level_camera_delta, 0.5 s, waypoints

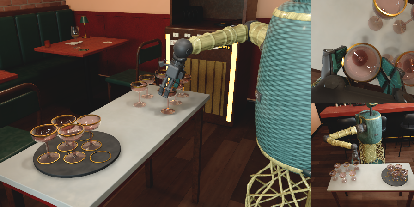R 52 506 1387, -29 94 15, 47 0 88, 89. Base. Camera 621, -1 38 92, 100 2 0

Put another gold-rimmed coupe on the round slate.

R383467422500534500494 B500500500
